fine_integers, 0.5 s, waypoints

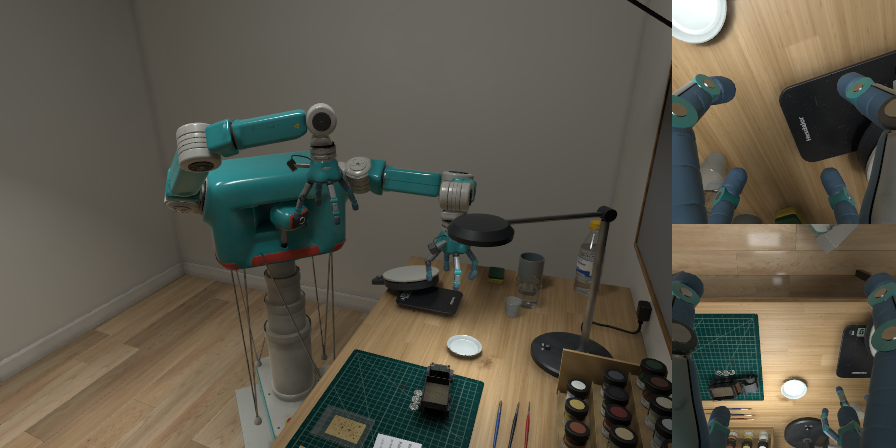R 416 53 330, 0 0 -100, 0 100 0, 126, tips 0 -73 123, 72 0 123, 0 72 123, -72 0 123. L 502 348 132, 0 -1 -100, -34 -94 1, 91, tips 0 54 123, 50 0 124, 0 -50 124, -50 0 124. Camera 1367 -229 666, -89 28 -35, 32 95 -5
41557,5317,32964,12,-31401,-3,12610,0,-7254,12323,7235,0,12329,0,7235,12329,-7235,0,12329,50235,34846,13181,30865,-5357,-12,9082,0,5385,12348,5022,0,12380,0,-5037,12404,-5021,0,12380

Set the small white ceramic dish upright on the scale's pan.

41533,5316,32970,13,-31405,-4,12610,0,-7253,12323,7235,0,12329,0,7235,12329,-7235,0,12329,62619,30644,4854,30129,-8915,146,9931,0,5584,12317,5630,0,12271,0,-5638,12288,-5629,0,12272
